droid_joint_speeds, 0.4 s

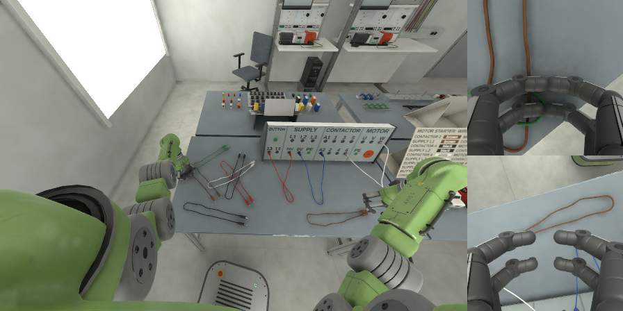R joints 34 -1 76 35 122 145 -2, 469 -462 1050, 0 0 -100, 0 100 0, 19, tips 18 -18 131, 18 18 131, -18 18 130, -18 -17 131. L joints 29 36 25 13 39 -103 -30, 530 415 850, -12 -20 -97, -85 52 0, 0, tips 18 8 127, 18 -4 127, -18 -9 128, -18 7 128. Torso joints 813. Base. Head 14 50. Camera 109 19 1655, 62 16 -77, 25 -97 0

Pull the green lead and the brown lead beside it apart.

[0.00, 0.00, 0.00, 0.00, 0.00, 0.00, 0.00, 0.85, 0.000, 0.000, 0.000, 0.000, 0.000, 0.000, 0.000, 0.000, 0.000, 0.000, 0.000, 0.000, 0.00, 0.02, -0.02, 0.00, 0.00, 0.01, 0.00, 0.97, 0.000, 0.017, 0.013, 0.000, -0.034, 0.020, 0.000, -0.033, 0.023, 0.000, 0.035, 0.022, 0.000, 0.000, 0.000, 0.000, 0.00, 0.00]
